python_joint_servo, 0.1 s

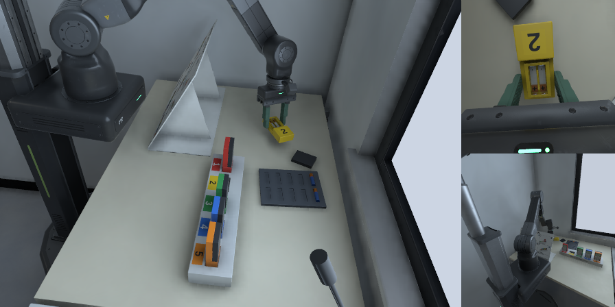R joints -22 60 84 -14 36 89, 594 112 60, 7 -12 -99, -83 -56 1, 49. Torso joints 536. Base. Camera 593 -806 675, -11 76 -64, 98 19 5
arm.servo_j([-0.379, 1.050, 1.464, -0.240, 0.620, 1.545])
arm.gripper.move(0.049)
torso.move(0.536)
base.move(0.000, 0.000, 0.000)

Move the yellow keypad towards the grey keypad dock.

arm.servo_j([-0.316, 1.071, 1.484, -0.302, 0.615, 1.807])
arm.gripper.move(0.040)
